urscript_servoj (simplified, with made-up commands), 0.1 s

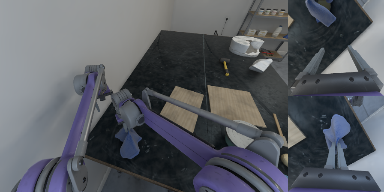R joints -8 0 104 -1 82 8, 385 -118 168, 0 0 -100, 0 100 0, 5. L joints -23 35 80 -3 83 23, 551 -57 215, 0 0 -100, 0 100 0, 80. Torso joints 286. Camera 30 -37 767, 64 -33 -70, -46 -89 0
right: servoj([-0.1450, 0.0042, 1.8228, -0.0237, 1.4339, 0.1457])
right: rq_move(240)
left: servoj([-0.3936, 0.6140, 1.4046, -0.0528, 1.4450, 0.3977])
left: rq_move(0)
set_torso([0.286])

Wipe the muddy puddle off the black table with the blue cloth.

right: servoj([-0.1528, 0.0637, 1.9870, -0.0201, 1.4376, 0.1536])
right: rq_move(255)
